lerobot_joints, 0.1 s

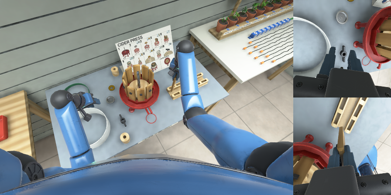R joints -3 29 83 0 -110 32, 603 -193 225, 3 0 -100, -49 -87 -1, 11. L joints 19 -6 126 19 -102 9, 442 262 228, 37 -22 -90, 28 -90 33, 30. Torso joints 721. Base. Camera 95 -2 909, 48 -2 -88, -3 -100 0
{"right_j1.pos": -2.6, "right_j2.pos": 28.8, "right_j3.pos": 82.9, "right_j4.pos": -0.2, "right_j5.pos": -110.0, "right_j6.pos": 31.8, "right_grip.pos": 12, "left_j1.pos": 18.8, "left_j2.pos": -5.5, "left_j3.pos": 126.0, "left_j4.pos": 19.4, "left_j5.pos": -102.2, "left_j6.pos": 8.6, "left_grip.pos": 31, "t1.pos": 721.3, "forward.pos": 0.0, "left.pos": 0.0, "turn_left.pos": 0.0}

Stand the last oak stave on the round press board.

{"right_j1.pos": -3.5, "right_j2.pos": 28.8, "right_j3.pos": 83.6, "right_j4.pos": 0.1, "right_j5.pos": -109.6, "right_j6.pos": 23.8, "right_grip.pos": 0, "left_j1.pos": 18.8, "left_j2.pos": -5.6, "left_j3.pos": 126.0, "left_j4.pos": 19.4, "left_j5.pos": -102.2, "left_j6.pos": 8.6, "left_grip.pos": 31, "t1.pos": 721.4, "forward.pos": 0.0, "left.pos": -0.1, "turn_left.pos": 0.0}
